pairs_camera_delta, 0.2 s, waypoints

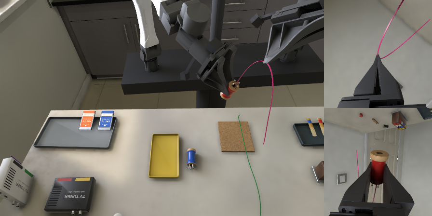R 181 -50 590, 69 71 -15, 70 -59 39, 22. L 210 -98 427, -47 87 -17, 72 48 49, 0. Camera 671, -10 -67 -74

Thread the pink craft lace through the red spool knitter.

R: position x=+0 y=+0 z=+0 rotation rx=-0.1 ry=+0.0 rz=+0.0 grip=-10 | L: position x=+6 y=+12 z=+4 rotation rx=+0.2 ry=+0.0 rz=-0.1
